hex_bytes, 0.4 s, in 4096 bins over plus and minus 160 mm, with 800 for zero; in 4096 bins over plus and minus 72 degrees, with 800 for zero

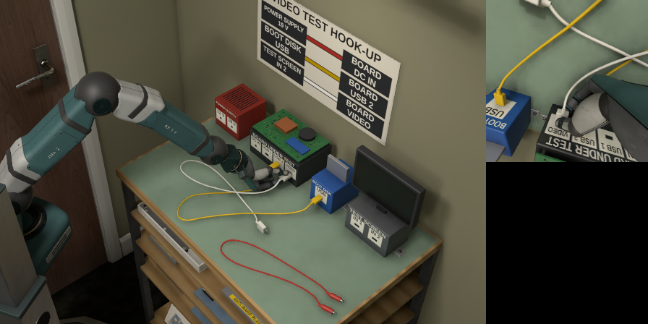R 106 1342 1326, 97 12 23, -14 99 8, 0, tips 14 36 124, 16 55 125, 7 45 63. Base. Camera 1382, 0 70 72, 100 0 0

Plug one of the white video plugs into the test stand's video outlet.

7D98008268027F07FFFEB8008008008077F57F38008007EF7FD8007FF
